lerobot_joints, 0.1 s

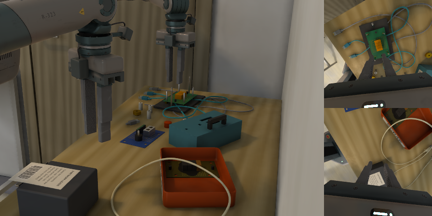R joints 92 40 -82 111 95 -99 8, 561 -186 142, -1 0 -100, 89 -46 -1, 42. L joints 111 67 -114 113 96 -83 121, 527 412 98, 1 0 -100, 98 -22 1, 29. Torso joints 681. Base. Camera 944 -843 466, -32 88 -34, 94 35 2
{"right_j1.pos": 91.6, "right_j2.pos": 40.1, "right_j3.pos": -81.5, "right_j4.pos": 110.6, "right_j5.pos": 94.7, "right_j6.pos": -98.6, "right_j7.pos": 8.5, "right_grip.pos": 32, "left_j1.pos": 111.4, "left_j2.pos": 66.7, "left_j3.pos": -113.8, "left_j4.pos": 112.9, "left_j5.pos": 95.8, "left_j6.pos": -82.7, "left_j7.pos": 121.4, "left_grip.pos": 23, "t1.pos": 680.7, "forward.pos": 0.0, "left.pos": 0.0, "turn_left.pos": 0.0}

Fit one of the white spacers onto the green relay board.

{"right_j1.pos": 91.6, "right_j2.pos": 40.0, "right_j3.pos": -81.6, "right_j4.pos": 110.5, "right_j5.pos": 94.7, "right_j6.pos": -98.5, "right_j7.pos": 8.4, "right_grip.pos": 32, "left_j1.pos": 111.5, "left_j2.pos": 64.1, "left_j3.pos": -112.2, "left_j4.pos": 120.5, "left_j5.pos": 96.6, "left_j6.pos": -82.7, "left_j7.pos": 121.1, "left_grip.pos": 22, "t1.pos": 681.3, "forward.pos": 0.1, "left.pos": 0.0, "turn_left.pos": 0.0}
